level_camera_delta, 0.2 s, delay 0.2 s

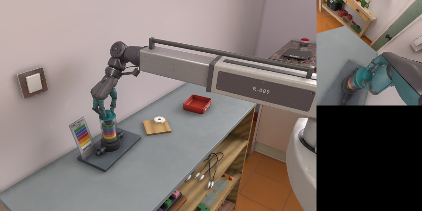R -198 499 853, 0 100 1, -64 1 -77, 26, tips 16 27 122, 24 68 123, 6 68 123, -8 28 64, -17 31 56. Base. Camera 1535, 0 48 87, 100 1 0

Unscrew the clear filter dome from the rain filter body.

R501502499500508499502t500499500i500501500m500501500r500500501l500500500 B500500500
